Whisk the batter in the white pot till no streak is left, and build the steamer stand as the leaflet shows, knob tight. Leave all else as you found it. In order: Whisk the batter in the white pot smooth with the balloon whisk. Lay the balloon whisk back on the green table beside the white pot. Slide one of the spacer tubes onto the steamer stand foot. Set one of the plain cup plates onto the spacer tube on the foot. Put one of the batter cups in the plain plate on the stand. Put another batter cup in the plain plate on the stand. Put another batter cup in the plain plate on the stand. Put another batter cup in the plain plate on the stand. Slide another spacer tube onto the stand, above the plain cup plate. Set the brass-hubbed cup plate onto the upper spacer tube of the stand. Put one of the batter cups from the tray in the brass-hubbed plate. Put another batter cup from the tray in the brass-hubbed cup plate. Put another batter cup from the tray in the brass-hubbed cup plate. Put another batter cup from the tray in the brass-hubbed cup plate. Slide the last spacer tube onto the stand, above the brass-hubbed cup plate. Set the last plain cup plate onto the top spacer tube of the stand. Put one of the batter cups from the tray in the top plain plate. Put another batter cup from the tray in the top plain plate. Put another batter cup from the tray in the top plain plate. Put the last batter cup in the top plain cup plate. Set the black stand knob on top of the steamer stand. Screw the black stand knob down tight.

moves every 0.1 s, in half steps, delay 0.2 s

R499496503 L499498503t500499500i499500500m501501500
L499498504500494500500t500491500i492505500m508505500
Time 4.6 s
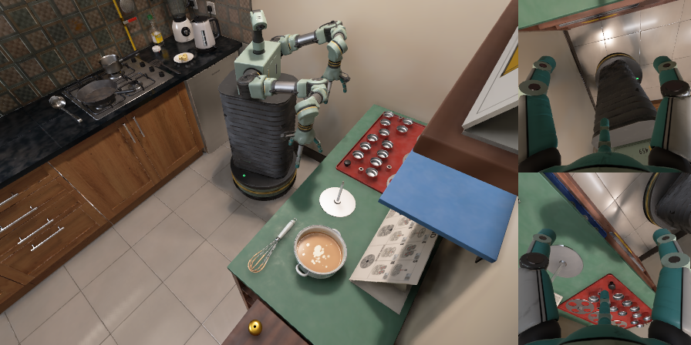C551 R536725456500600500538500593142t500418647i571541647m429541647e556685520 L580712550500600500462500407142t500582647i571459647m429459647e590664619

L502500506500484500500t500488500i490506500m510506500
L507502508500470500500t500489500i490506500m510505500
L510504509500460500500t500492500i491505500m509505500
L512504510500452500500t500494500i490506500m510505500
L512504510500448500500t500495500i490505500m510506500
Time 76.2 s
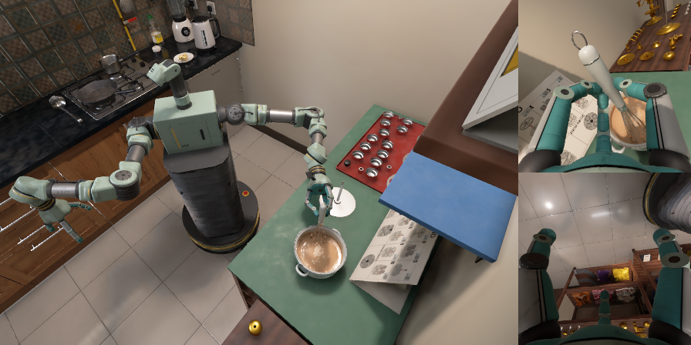C551 R305724372500600500598500518142t500418647i571541647m429541647e369685389 L539710367496511401400500504014t500523646i508492643m492492643e551710494

L484494368500498500500
L539492386500484500500
L586494422500474500500
L613494482500472500500
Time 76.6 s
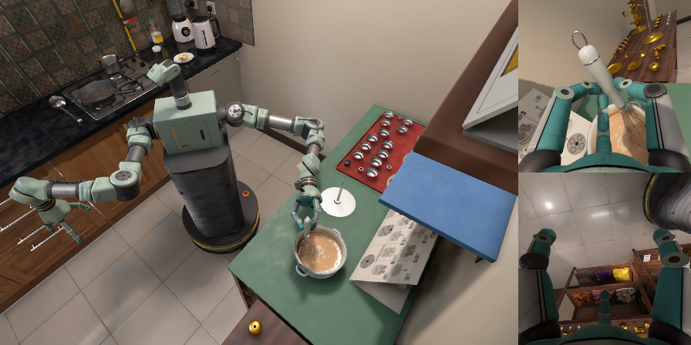C551 R305724372500600500598500518142t500418647i571541647m429541647e369685390 L531710350491511401400500509014t500523646i508492643m492492642e547715475

L616496539500474500500
L576496585500486500500
L526498607500498500500
L473496582499510498500
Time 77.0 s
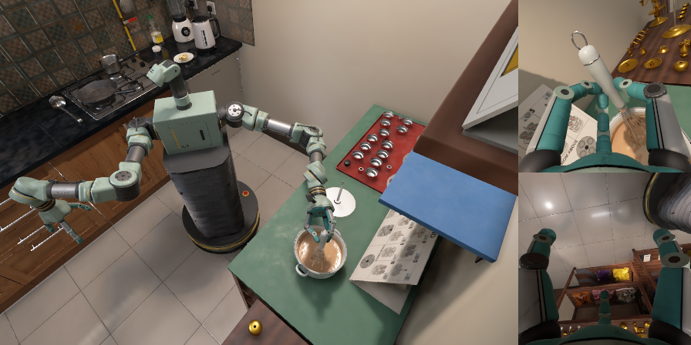C551 R305724372500600500598500518142t500418647i571541647m429541647e369684390 L546710346504512401400500496014t500523646i508492643m492492642e547715477

L439496542499516498500
L431496491500514500500
L444496459500510500500
L483496442500500500500
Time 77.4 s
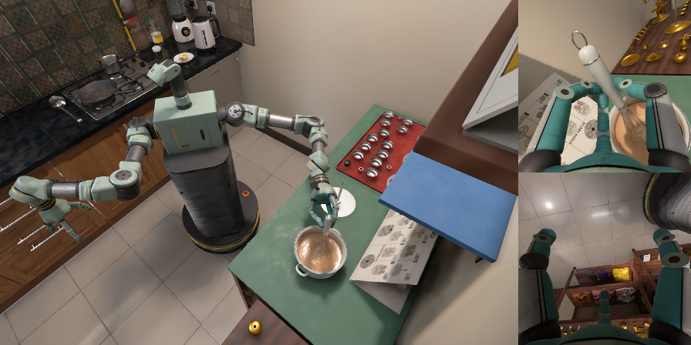C551 R305724372500600500598500518142t500418647i571541647m429541647e369685390 L544710358501511401400500499014t500523646i509492643m492492642e549713485

L527496445500490500500
L562496484500484500500
L573496531500484500500
L537496578500494500500
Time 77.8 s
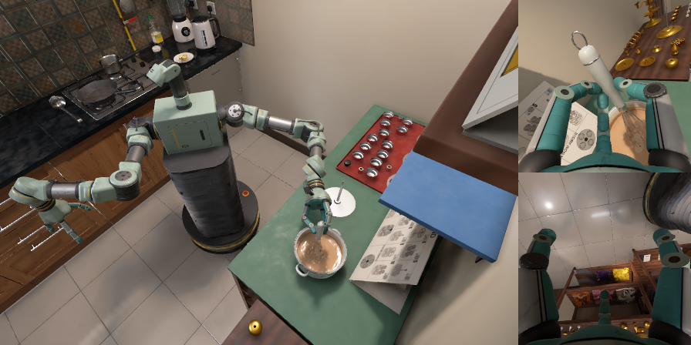C551 R305725372500600500598500518142t500418647i571541647m429541647e369685390 L542710350500512401400500500014t500523646i508492643m492492642e548715477

L484496597500508500500
L426496565500520500500e512478555
L397496510500524500500e501494496
L415496442500516500500
